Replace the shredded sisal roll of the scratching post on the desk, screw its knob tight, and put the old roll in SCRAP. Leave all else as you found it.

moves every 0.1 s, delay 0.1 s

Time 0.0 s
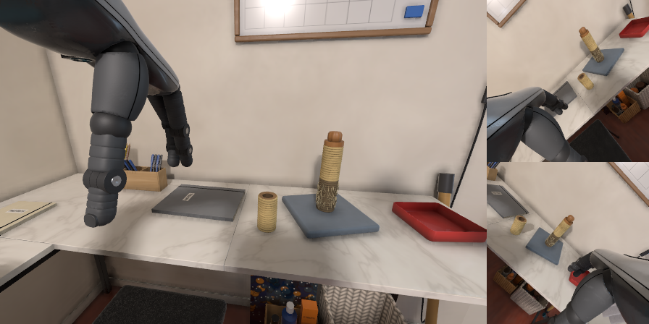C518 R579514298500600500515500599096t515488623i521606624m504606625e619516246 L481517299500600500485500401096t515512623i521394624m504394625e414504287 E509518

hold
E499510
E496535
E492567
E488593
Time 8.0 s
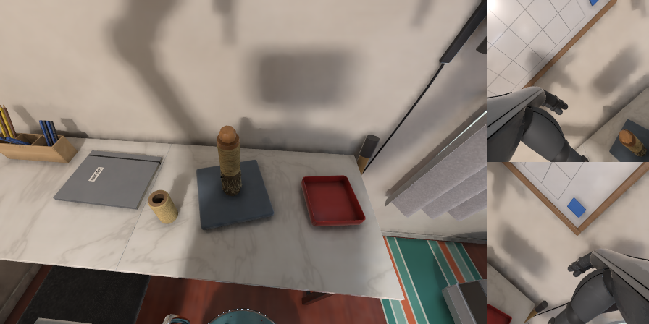C550 R577507339500600500508500600096t515488623i521606624m504606625e606514280 L479511333500600499492499400096t515512623i521394624m504394625e418506299 E505550

B510497500
hold
hold
hold
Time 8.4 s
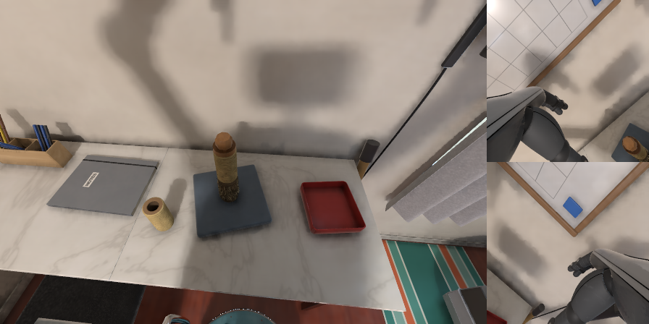C550 R577507339500600500508500600096t515488623i521606624m504606625e607514282 L479511333500600500492500400096t515512623i521394624m504394625e419506302 E505550

hold
hold
hold
hold
hold
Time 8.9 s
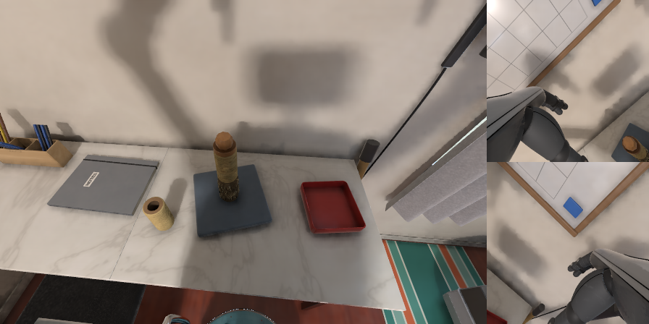C550 R577507339500600500508500600096t515488623i521606624m504606625e607514282 L479511333500600500492500400096t515512623i521394624m504394625e419506302 E505550

hold
Re502495496
Re505491491
Re507488487
Re507486485
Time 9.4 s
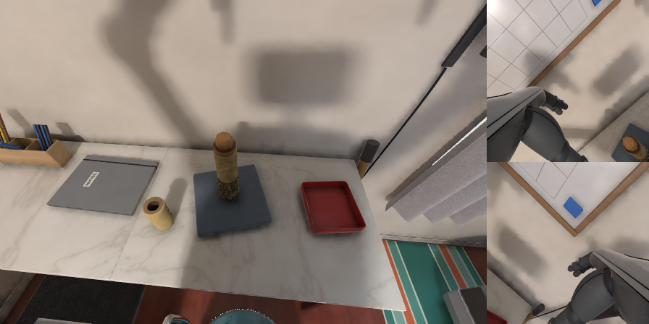C550 R577507339500600500508500600096t515488623i521606624m504606625e608512280 L479511333500600500492500400096t515512623i521394624m504394625e419506301 E505550

Re506485484
Re505485484
Re503486486
Re502486486
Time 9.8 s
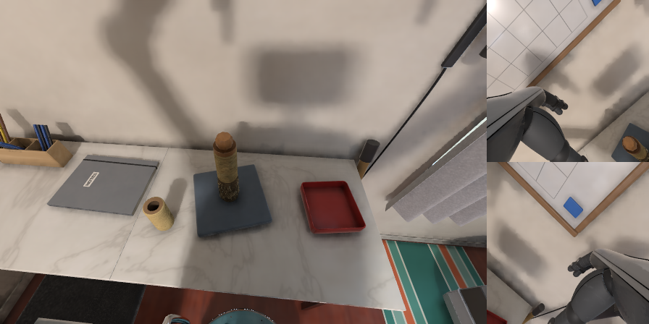C550 R577507339500600500508500600096t515488623i521606624m504606625e610506274 L479511333500600500492500400096t515512623i521394624m504394625e419506301 E505550

Re502490488
hold
hold
R493508510504492503500t500501500i500499500m500499500 L502512501500512500500t500499500i500501500m500501500e486504497
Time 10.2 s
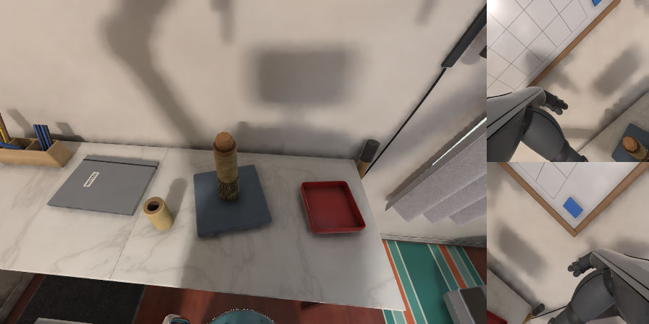C550 R577507339500600500508500600096t515488623i521606624m504606625e611502270 L479511333500600500492500400096t515512623i521394624m504394625e419506302 E505550

R485516520509484506500m500499500 L504525502500524500500t500494501i500506501m500507500e474510495
R480524525512479510500t500511503i500493502m500496501 L504533502500531500500t500489501i500511501m500512500e473521499
R477528525513477512500t500503501i500497501m500498500 L505535502500534500500t500485501i500514501m500512500e478530504
R476533523514478515500m500496500 L506536502500535499500t500487500i500512500m500512500e483534506
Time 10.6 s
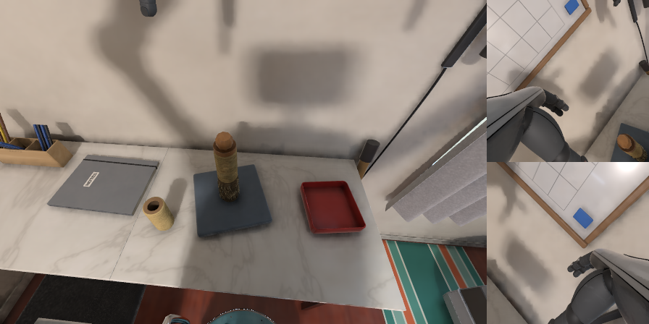C550 R571513347491599509489490599096t515491624i521603625m504605625e615509271 L480519334499600500464500407091t515506624i521401625m504400625e411510301 E505550

R474536520514480518500 L506536502499535499500t500488500i500511500m500512500
R473540517513483521500 L506536503499534500500t500491500i500506500m500505500
R472543514512486523500 L506535503500535500500t500497500i500501500
R471546510511489526500e511545494 L506535502500535499500t500499500i500501500m500501500
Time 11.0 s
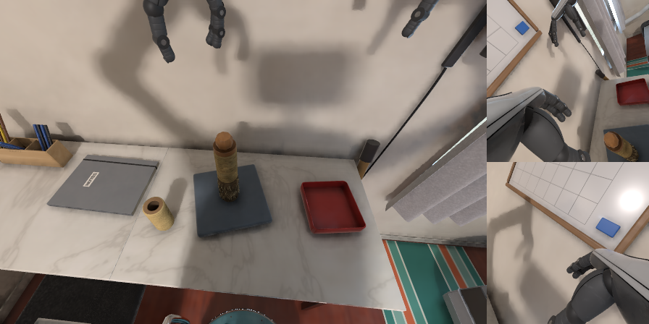C550 R559527356463590522467466588094t515492624i521601626m504601625e622526271 L483534335499600500423499436062t515491624i521415626m504414625e406525303 E505550

R470548506510493528500e508546493 L505534502500535499500t500486499i500509500m500506500
R469550502508497529500e503547495 L505532502500535500500t499500500i500502500m500502500
R468551498506501529500e499549496 L506530503500535500500t500494500i500504500m500503500
R467550494504505529500 L506528502500535500500t500507500i500496500m500499500
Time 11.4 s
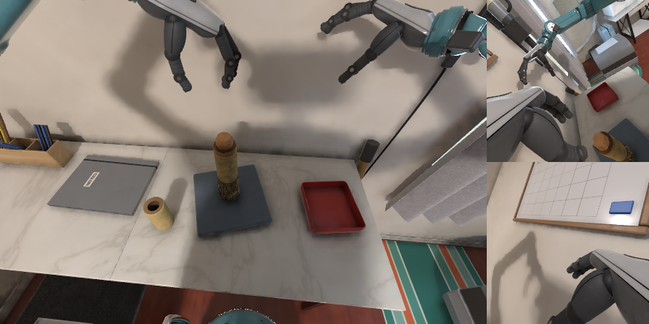C550 R545547359430566527476442578094t515492624i521601626m504601625e625546270 L485549336500600500401500483049t515483624i521420626m504417625e407537306 E505550

R465549489501508529500 L506527502500535500500
R464547483497511528500 L506524502500535500500
R465547481494514526500 L506522502501534501500i500499500
R466544478491516523500 L506521502501534501500
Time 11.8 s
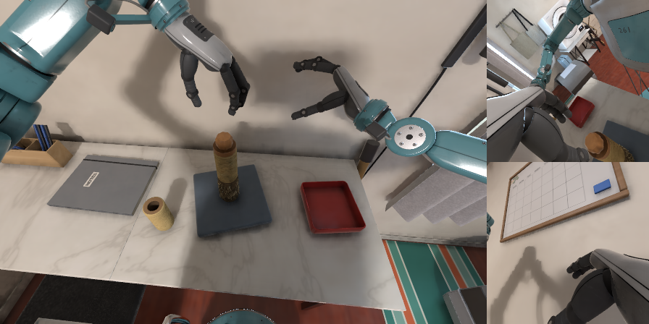C550 R530566355413531537511438577094t515492624i521601626m504601625e621559271 L488560337501600499406501534057t515489624i521417626m504416625e417544310 E505550

R466540474488517520500 L506520502500534500500e531499507
R467535470484518517500 L505517502500530500500e526494505
R468532467481518515500 L504513502501524500500e520489504
R470528465479517512500e459539505 L502508501501514500500e511491502
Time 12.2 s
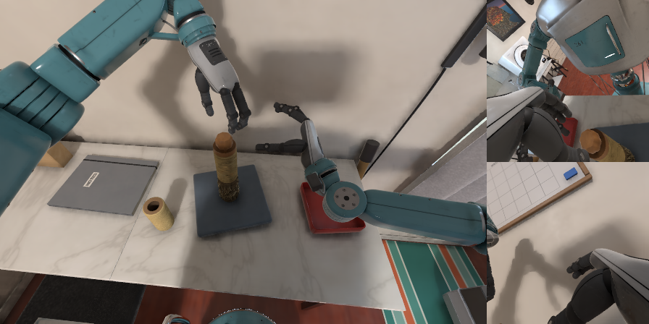C550 R515583344417513555546460579094t515492624i521601626m504601625e609577275 L490569338500600499433501574058t515490624i521417626m504416625e429544313 E505550

R473523464478516509500e457535503
R478516468480512506500e461528500
R485510475484509504500e469521499
R493504487491505502500
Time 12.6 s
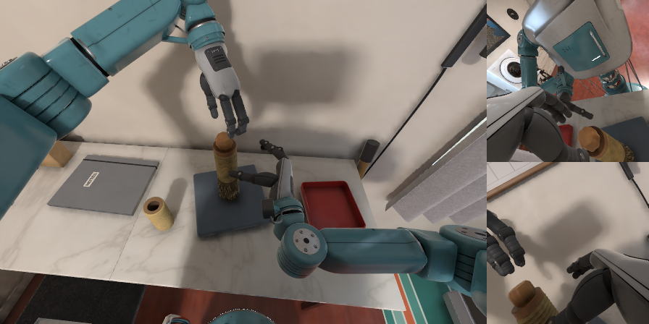C550 R505593330429522567567493574094t515492624i521601626m504601625e592592276 L491571338500600500442500582058t515490624i521417626m504416625e432542314 E505550

R498501496
hold
R500500500500500500500
R499500501 L500501500t500497500i500502500m500503500
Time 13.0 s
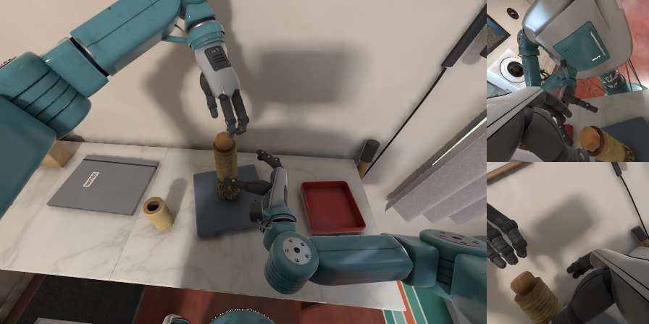C550 R503595326431526568570500571094t515492624i521601626m504601625e588595276 L491570338500600500442500582058t515490624i521417626m504416625e432542314 E505550

R492502507 L500508500t500495500m500501500
R485504514t500503500i500497500m500498500 L499516500t501486499i500508499m500504499
R480506519t500505500i500495500m500495500 L499521500t500498500i500501500m500501500
R478506520t500505500 L499521500t500502500i500501500m500502500
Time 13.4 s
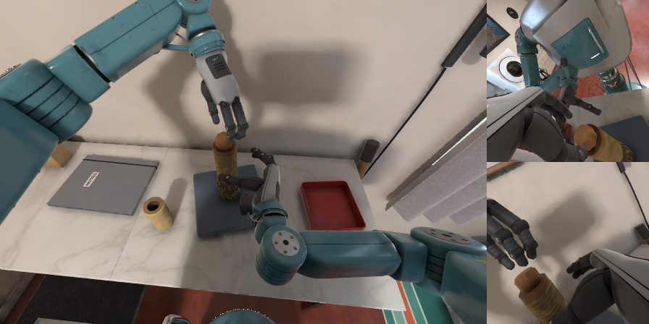C550 R498596330432526568570500571091t515494624i521599626m504600625e585595277 L491575338500600500442500581046t516482624i521421625m504419625e431544314 E505550

R481504518t500504500i500496500m500495500 L499519499i500498500
R486503514t500507500i500494500m500493500 L500515499t500498500i500503500m500502500
R493502508t500511500i500489500m500489500e493497505 L500509499t500491500i500509500m500507500
Rt500511500i500489500m500488500 L500503500t500488500i500512500m500512500
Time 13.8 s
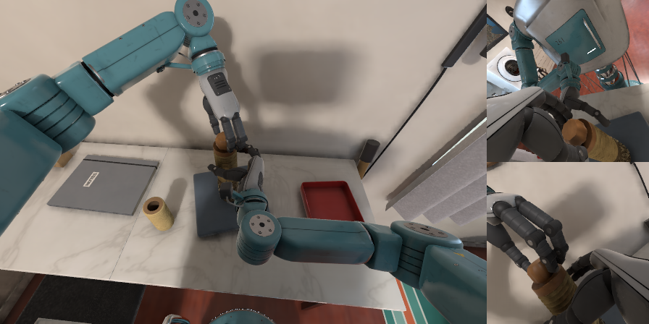C550 R491598337432526568570500571077t515501625i521592626m504592625e577595280 L490582337500600500442500581048t515484624i521422625m504420625e430549313 E505550

Rt500511500i500489500m500488500 Lt500489500i500512500m500512500
Rt500511500i500489500m500488500 Lt500497500i500505500m500507500
Rt500504500i500489500m500488500 Lt500503500i500500499m500505500
R500500500t500501500i500499500m500500499 Lt501487497i500511497m500503499
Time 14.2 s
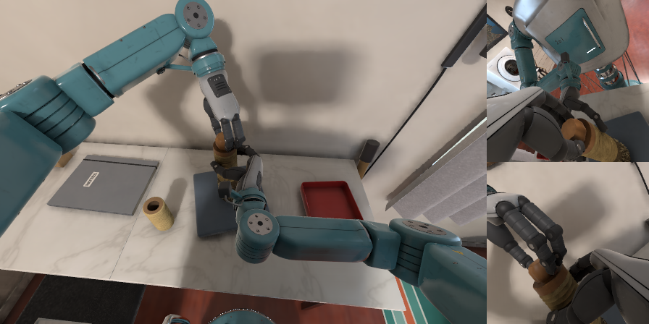C550 R491598337431526568570500571052t515511625i521578626m504578626e576595281 L490582338500600500442500581031t515477625i521430626m504431626e430549313 E505550

Rt501517498i500493498m500496498 Lt502472491i499520494m500508497
Rt502534493i499484496m500492497 Lt503464486i499525492m500510495
Rt503541489i499477494m500488497 Lt503471490i499521494m500508497
Rt503538490m500487497 L500500500500497500500t503468488i499524492m501509497
Rt503540488i500473493m500483496 L500500500500477501500t504465485i498526490m501510496
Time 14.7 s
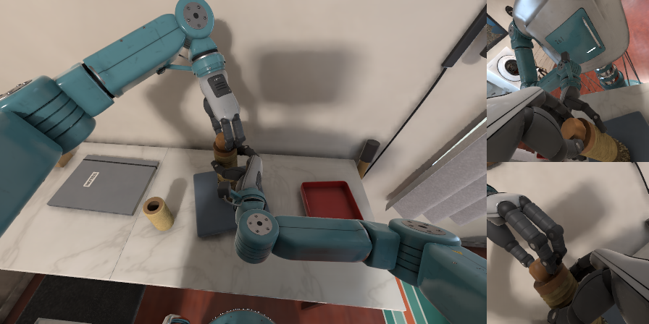C550 R491598337431526568570500571049t515514624i521577625m504578625e576595280 L490583338500600500442500581027t515474624i522431625m503434625e430549313 E505550

L500500500500454501500e456505489
L500500500500443500500t505467487i498524491m501508496
L500500500500441499500t505469488i500523492m501508497
L500500500500443499500t505471489i500521493m501507497
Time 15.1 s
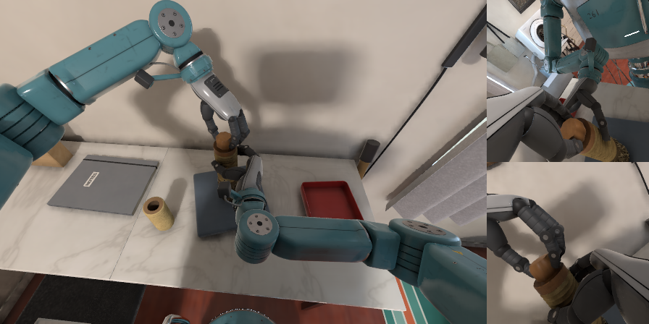C550 R491598337432526568570500571048t515514624i522576625m504578625e576595281 L490583338499600500408499539027t514474624i520431625m504434624e416551309 E505550

L500500500500446500500t505474491i499519494m500506498
L501500500500448500500t505475492
L501500500500449499500t505476492i498518494m500505498
L501500500500448499500i499517495
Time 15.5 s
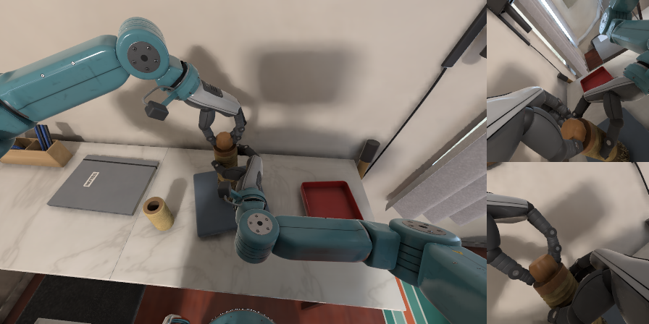C550 R491598337431526568570500571048t515514624i522576625m504578625e576595281 L490582338499600500408499461027t514475624i522431625m504434624e403549303 E505550

L501500500500445500500t506477493i499517495
L501500500500443500500t506473491i499519494m501506498
L502500500500441500500t507470489i498521493m501507498
L502500500500441500500e550485519
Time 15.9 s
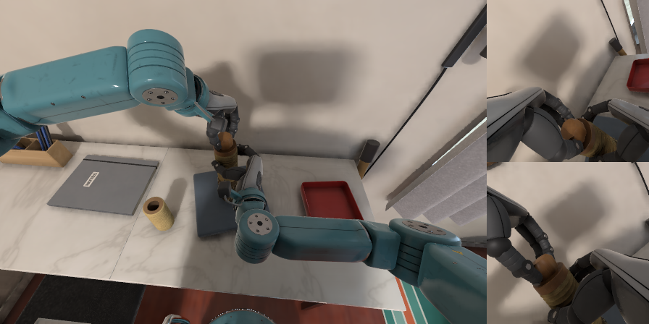C550 R491598337432526568570500571048t515514624i522576625m504578625e576595281 L490582337500600500463500407027t514475624i522432625m504434624e409547307 E505550

L503500500500440501500e552465516
L502501500500440501500e553453510
L501500501499440501500e552449502
L501500501499440501500e552453496
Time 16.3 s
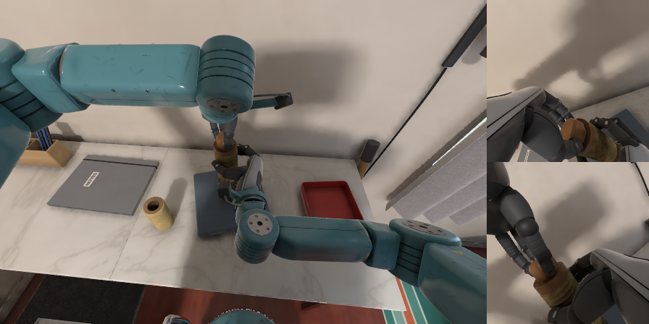C550 R491598337432526568570500571048t515514624i522576625m504578625e576595281 L490582337501600500547500412027t513475624i521432625m504434624e429535313 E505550

L501501501500440502500e552459492
L501500501500448501500t505481495i499513497m500504499e542470489
L501500502500470500500t501497500i500502500m500501500e526482492
Lt500501500i500499500m500499500
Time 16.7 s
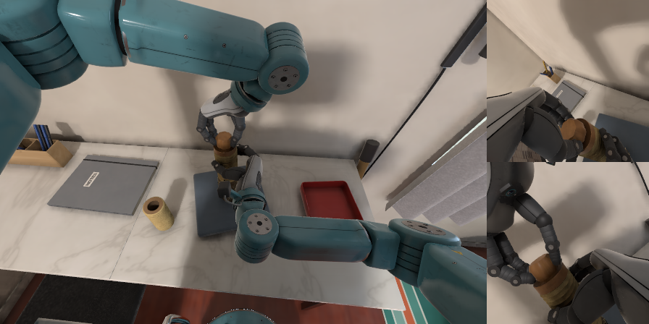C550 R491598338431526568570500571048t515514624i522576625m504578625e576595281 L490582337500600500597500475027t513475624i521431625m504434624e448518310 E505550

L500500501499498500500t500501500i500499500m500499500
Lt501501500i500498500m500498500
Lt501502500i500497500m500498500
Lt502507500i500493500m500492500
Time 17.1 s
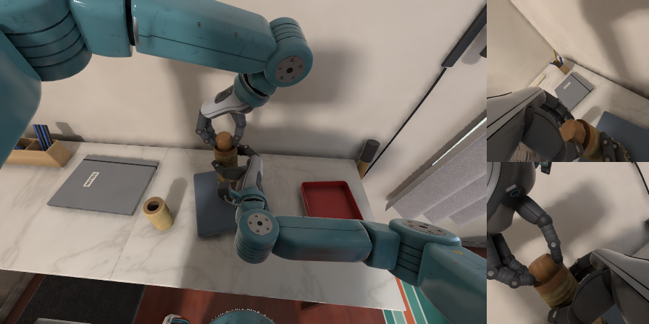C550 R491598337431526568570500571048t515514624i522576625m504578625e576595280 L490582338500600500599500484032t512478624i521430625m504432625e451516309 E505550

Lt503508500m501491500
Lt502505500m500494500
L500500500500501500500t501501500
L500500500500518500500e495487496
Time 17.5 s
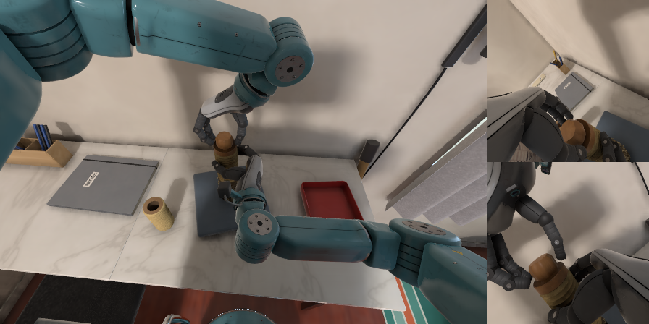C550 R491598337431526568570500571048t515514624i522576625m504578625e576595280 L490582338500600500599500484046t515485624i521423625m504423625e451516309 E505550

L500500500500542500500
L500499499500556500500
L500500500500560500500e457488495
L500500500500561499500
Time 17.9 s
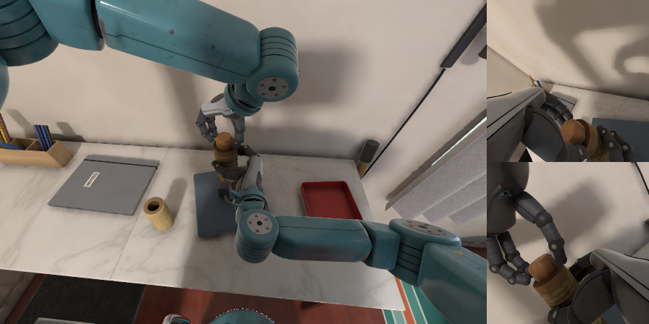C550 R491598338431526568570500571048t515514624i522576625m504578625e576595281 L490583338500600500578500438046t515484624i521423625m504423625e443511308 E505550

L500500499499561500500e446498492
L500499499500560500500
L500500500500560499500e444512488
L499500501499555499500
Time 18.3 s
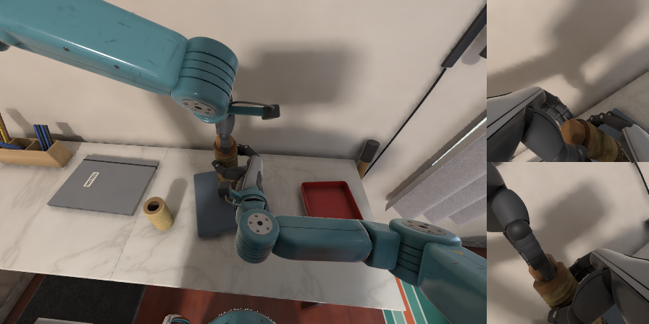C550 R491598338431526568570500571048t515514624i522576625m504578625e576595281 L491583337499600500500500400046t515484624i521423625m504423625e422510305 E505550

L499500501500549499500e466512489
L500500501500544499500
L500500501499540499500
L500500502499538499500
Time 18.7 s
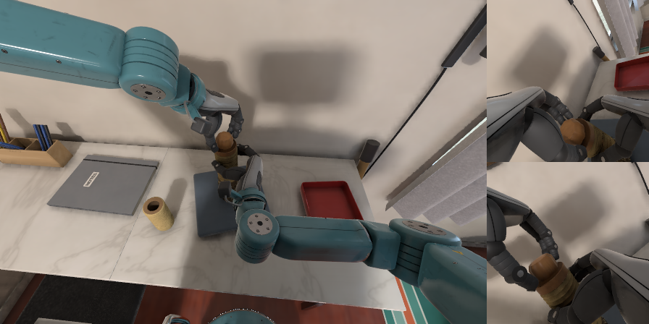C550 R491598337431526568570500571048t515514624i522576625m504578625e576595281 L490583337499600500431500427046t515484624i521423625m504423625e406515300 E505550

Re499500500 L500499502500537500500e492533506
L500500501500540500500e496549511
L499501500500545500500
L499501500500549500500
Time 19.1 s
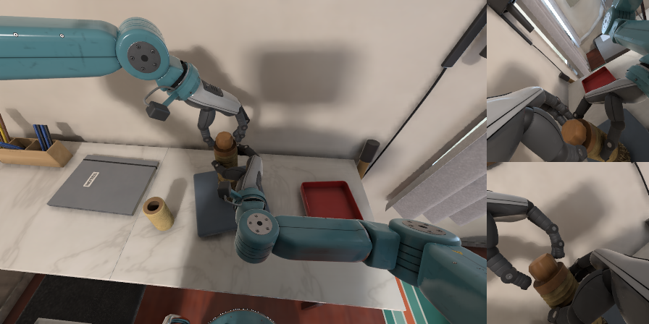C550 R491598337432526568570500571048t515514624i522576625m504578625e576595281 L491582337500600500403500475046t515484624i521423625m504423625e403528302 E505550

L501500500500554500500
L501501500500559500500
L501501500500562500500
L501500500501562501500t500497500i500503500m500503500e563500515
